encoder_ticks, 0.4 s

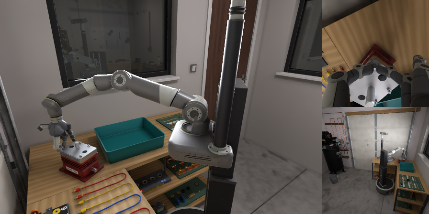R joints -1 66 19 50 -42 79 62, 793 117 152, 0 0 -100, 38 -92 0, 5, tips 0 -17 158, 30 108 170, 0 12 160, -30 99 175. Torso joints 835. Base. Camera 9 858 753, 24 -90 -35, -97 -25 0
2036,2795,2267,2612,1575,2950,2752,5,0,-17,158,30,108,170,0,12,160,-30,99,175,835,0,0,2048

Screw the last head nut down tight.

2057,2805,2323,2607,1516,2962,2457,12,0,-21,158,30,108,170,0,16,161,-30,99,175,835,0,0,2048
